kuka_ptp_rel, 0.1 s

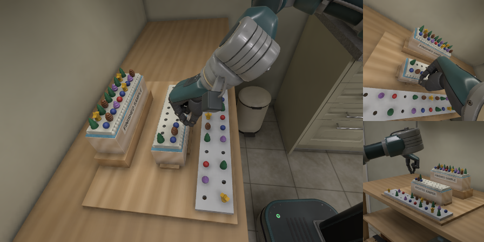R joints 111 45 -105 111 -114 86 -87, 563 -151 175, 1 0 -100, 90 -44 1, 0, tips 15 40 124, 17 52 126, 6 44 74, -10 40 66, -21 39 59. Torso joints 666. Camera 549 146 518, 7 -66 -75, -100 1 -10

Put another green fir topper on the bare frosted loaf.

PTP_REL {A1 0.00, A2 0.00, A3 0.10, A4 -0.16, A5 0.35, A6 -0.04, A7 -0.25}
SET_thumb({thumb_x 1.0, thumb_y -1.3, thumb_z 0.7})
